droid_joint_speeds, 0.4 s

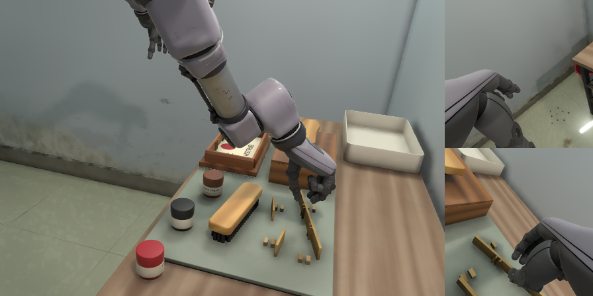R joints -36 34 72 -21 -29 103, 161 -603 81, 0 1 -100, 47 -89 -1, 14, tips 15 33 124, 22 61 125, 5 62 124, -11 40 65, -27 38 59. L joints 29 -17 56 158 50 -168, 623 -12 218, 0 0 -100, -100 0 0, 96, tips 15 12 123, 26 -105 124, 5 -106 125, -16 -106 122, -40 -102 103. Torso joints 739. Base. Camera -520 -649 479, 86 29 -42, 35 -93 7

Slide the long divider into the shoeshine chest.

[0.16, -0.05, -0.27, -0.01, 0.06, 0.08, 0.82, 0.000, -0.007, 0.003, -0.001, 0.004, 0.002, 0.000, 0.004, 0.003, 0.000, 0.001, 0.003, 0.000, 0.000, 0.000, 0.00, 0.00, 0.00, 0.00, 0.00, 0.00, 0.00, 0.000, 0.000, 0.000, 0.000, 0.000, 0.000, 0.000, 0.000, 0.000, 0.000, 0.000, 0.000, 0.000, 0.000, 0.000, 0.000, 0.000, 0.000, 0.000]
